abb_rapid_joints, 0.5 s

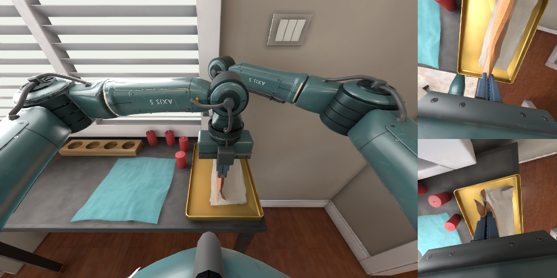R joints 99 12 -90 67 -82 95 -124, 539 -37 141, 0 0 -100, -1 -100 0, 2. L joints 100 11 -85 105 -79 93 -86, 349 -35 141, 1 -1 -100, -1 -100 1, 2. Torso joints 254. Base. Head 0 38. Camera 115 0 435, 79 0 -62, 0 -100 0
T_ROB_R: MoveAbsJ [99.5,11.7,-90.3,67.1,-82.4,95.0,-123.7], vmax, fine, tool0;
T_ROB_R: g_MoveTo 2.0;
T_ROB_L: MoveAbsJ [100.2,10.7,-85.2,104.7,-79.0,93.3,-85.5], vmax, fine, tool0;
T_ROB_L: g_MoveTo 2.0;
Set_torso [254.1];
Set_base [0.0,0.0,0.0];
Set_head [0.0,38.1];

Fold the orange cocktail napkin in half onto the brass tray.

T_ROB_R: MoveAbsJ [100.9,4.4,-89.5,59.8,-81.5,96.7,-123.6], vmax, fine, tool0;
T_ROB_R: g_MoveTo 0.5;
T_ROB_L: MoveAbsJ [101.3,17.8,-83.1,109.7,-76.7,95.5,-87.2], vmax, fine, tool0;
T_ROB_L: g_MoveTo 0.0;
Set_head [-0.2,38.1];
